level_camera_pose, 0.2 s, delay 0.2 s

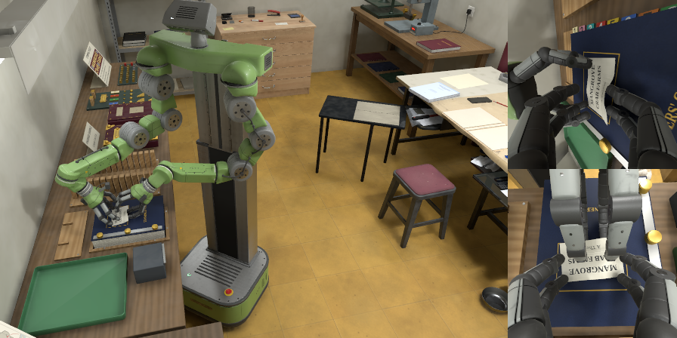R -599 1141 1281, 50 86 11, 21 0 -98, 80, tips 18 -48 147, 18 48 146, -18 48 147, -18 -47 147. L -557 1131 1286, -74 64 -18, 63 76 15, 37, tips 18 27 147, 18 -27 146, -18 -27 147, -18 30 147. Base. Camera 1208, -1 58 81, 100 1 0
R350785570550586511521500402080t500500500i500500500m500500500r500500500 L361783571426564482563576515037t500500500i500500500m500500500r500500500 B500500500

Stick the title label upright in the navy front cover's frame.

R351783570550586512524500403080i500499500m500501500 L361783571426565482563576515037m500499500r500499500
